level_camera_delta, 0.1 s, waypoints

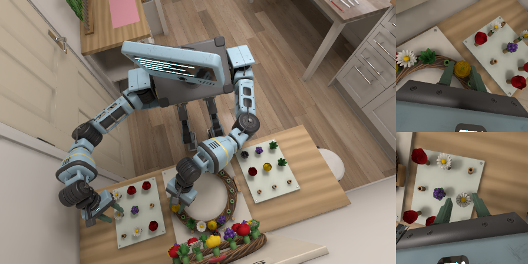R -425 828 24, 27 91 -30, -75 0 -66, 47. L -169 828 51, -35 77 -54, -84 1 55, 36. Base. Camera 910, -9 90 42, 100 10 0

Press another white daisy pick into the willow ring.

R500509500499500499500 L499505500500500501464 B500500500
